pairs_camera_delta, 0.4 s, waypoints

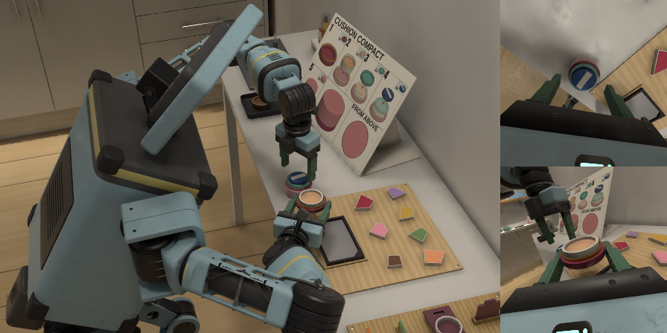R 148 87 1691, 36 -59 72, 93 20 -31, 70. L 123 6 1803, 6 79 62, 69 42 -59, 82. Base. Camera 1196, -5 -79 -61

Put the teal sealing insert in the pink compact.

R: grip=-10 | L: position x=+2 y=+22 z=+17 | base forward=+0 left=+0 turn_left=+0.0
